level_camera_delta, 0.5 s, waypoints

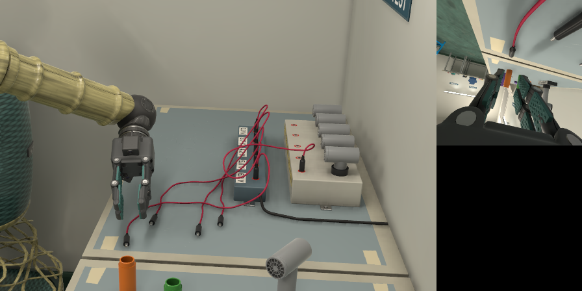R -147 550 1073, 6 46 -89, 100 -6 3, 31. Camera 627, 1 37 93, 100 -3 0

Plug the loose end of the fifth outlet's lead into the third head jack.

R492549501494493506500
